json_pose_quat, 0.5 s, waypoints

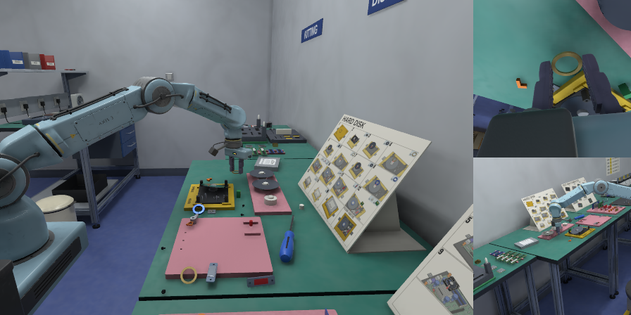R 518 -516 869, 0 0 -100, -65 -76 0, 32. Base. Camera -508 -496 1219, 96 -3 -29, -3 -100 0
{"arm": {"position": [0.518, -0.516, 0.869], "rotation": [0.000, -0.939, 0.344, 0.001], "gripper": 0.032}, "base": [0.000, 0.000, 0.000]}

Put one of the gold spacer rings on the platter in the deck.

{"arm": {"position": [0.431, -0.461, 0.892], "rotation": [-0.001, -0.938, 0.347, 0.002], "gripper": 0.000}}
